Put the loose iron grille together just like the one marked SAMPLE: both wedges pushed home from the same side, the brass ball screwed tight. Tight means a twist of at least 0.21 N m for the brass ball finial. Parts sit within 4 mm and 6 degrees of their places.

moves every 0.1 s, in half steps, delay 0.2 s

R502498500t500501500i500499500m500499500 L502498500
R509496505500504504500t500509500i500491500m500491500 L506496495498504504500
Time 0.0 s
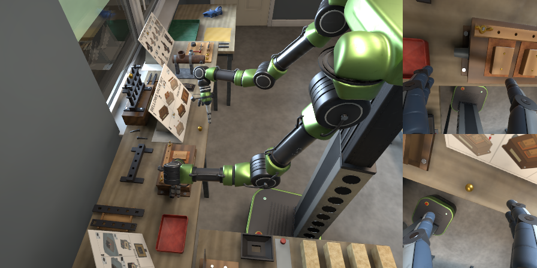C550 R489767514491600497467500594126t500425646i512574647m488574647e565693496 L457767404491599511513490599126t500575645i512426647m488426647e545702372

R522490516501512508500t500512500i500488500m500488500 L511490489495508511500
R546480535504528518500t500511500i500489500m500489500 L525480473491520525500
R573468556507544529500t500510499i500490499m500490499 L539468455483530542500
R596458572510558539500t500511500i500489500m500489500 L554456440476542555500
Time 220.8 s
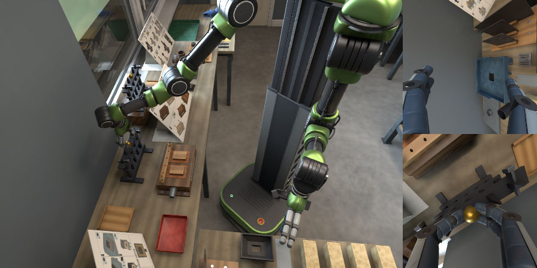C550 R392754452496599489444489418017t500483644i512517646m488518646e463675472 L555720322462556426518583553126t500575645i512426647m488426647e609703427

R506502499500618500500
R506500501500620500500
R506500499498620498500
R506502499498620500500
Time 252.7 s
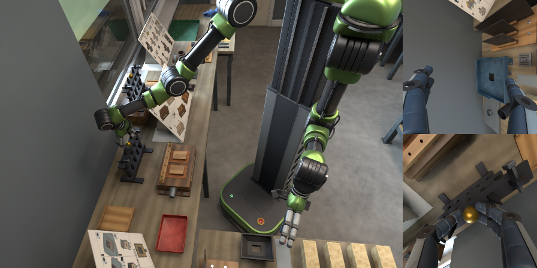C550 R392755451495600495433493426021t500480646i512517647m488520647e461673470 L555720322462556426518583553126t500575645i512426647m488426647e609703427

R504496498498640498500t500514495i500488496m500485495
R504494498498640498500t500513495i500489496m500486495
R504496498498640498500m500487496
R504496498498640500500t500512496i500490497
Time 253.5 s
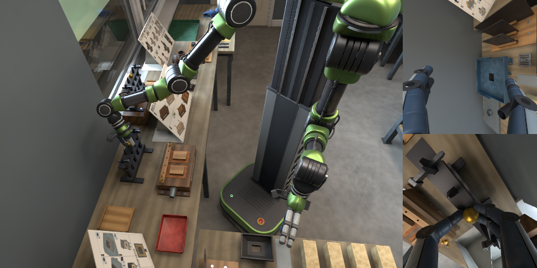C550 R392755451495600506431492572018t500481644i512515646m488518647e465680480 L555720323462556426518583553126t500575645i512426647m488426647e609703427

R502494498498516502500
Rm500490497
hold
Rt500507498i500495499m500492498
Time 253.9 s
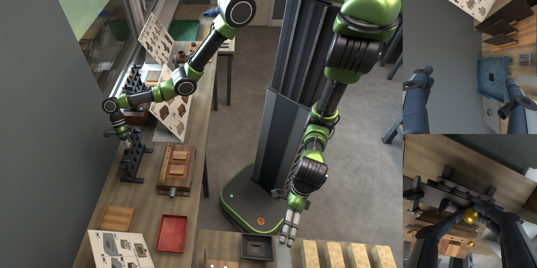C550 R392755451498600507465493594019t500481645i512515646m488518647e470684482 L555720323462556426518583553126t500575645i512426647m488426647e609703427

R504496500500498502500t500502499i500498499m500497499
R504496500500496502500t500499500i500501500m500501500
R504496500500492500500t500498500i500502500m500502500
R504496502500484500500t500497500i500503500m500503500
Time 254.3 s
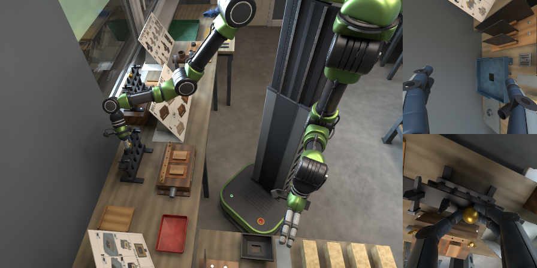C550 R392755450497600507465493594020t500480645i512516646m488518647e471685482 L555720323462556426518583553126t500575645i512426647m488426647e609703427

R504498502500446500500i500503500m500503500
R504498504500404500500
R504498504500374500500t500501500
R504498504500364498500t500501500
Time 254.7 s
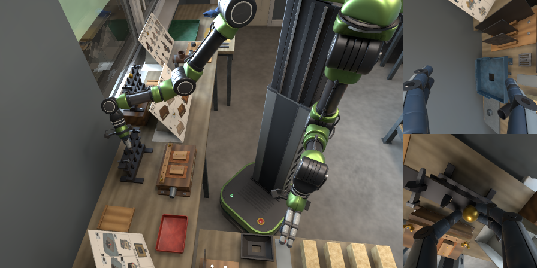C550 R392755451496600506447492585027t500477645i512520647m488522647e469683482 L555720323462556426518583553126t500575645i512426647m488426647e609703427

R506498503502362498500i500502500m500501500
R506496501502360498500t500499500
R506494503502360498500i500502500
R504494504502360498500i500502500
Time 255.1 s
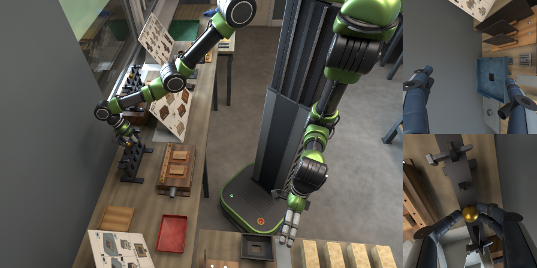C550 R392755451492600501402492519027t500478645i512521647m488523647e460674477 L555720322462556426518583553126t500575645i512426647m488426647e609703427

R502496504502360500500
R502496504502368500500t500499501
R502498504502408500500
R504498502502452500500
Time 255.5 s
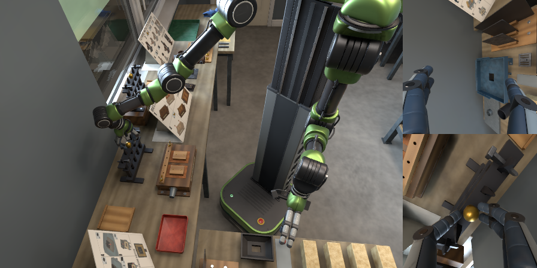C550 R392755451494600495422492438029t500477645i512523647m488523647e459671471 L555720323462556426518583553126t500575645i512426647m488426647e609703427

R502498502
hold
hold
R502498500500504500500t500505500i500495500m500494500
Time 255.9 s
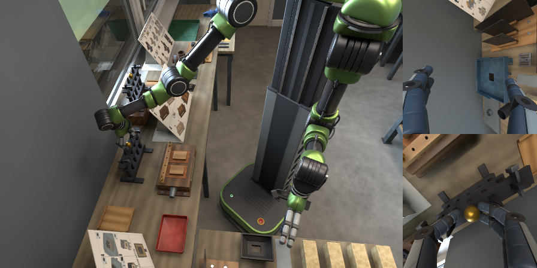C550 R392755452496600494444493417030t500476646i512523647m488523647e462674470 L555720323462556426518583553126t500575645i512426647m488426647e609703427

R504498500500506500500t500506500
R504496500500508502500t500506500i500495500m500494500
R504498502500508502500t500506500i500494500m500498500
R502498502500508500500t500507498i500495499m500494498
R502498502500514500500t500519491i500486494m500483493
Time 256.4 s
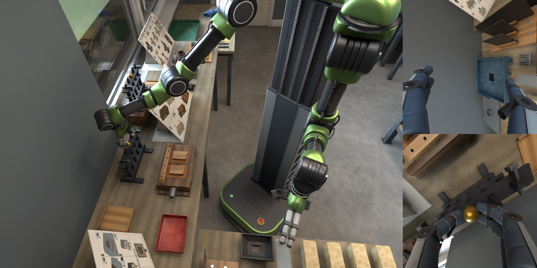C550 R392755452496600495442493419022t500480646i512520647m488519648e462674470 L555720322462556426518583553126t500575645i512426647m488426647e609703427

R504498500500544500500t500529483i500477489m500474488
R504496500500578500500t500524488i500481492m500479491
R504496498498602500500t500522489
R506494499498610500500t500523488i500480492m500478491
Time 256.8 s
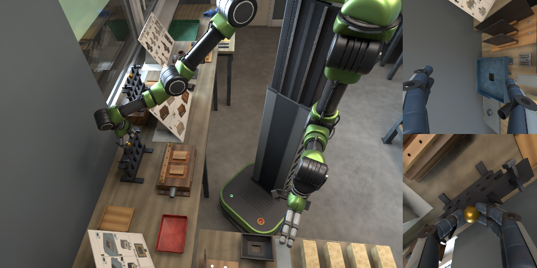C550 R392755452495600495433493426018t500483645i512518646m488518647e461673470 L555720323462556426518583553126t500575645i512426647m488426647e609703427

R506494499500612500500t500527486i500478490m500476489
R506494499500612500500t500529484i500475489m500473488
R504494498500614500500t500531483i500474488m500472487
R504494498498612500500
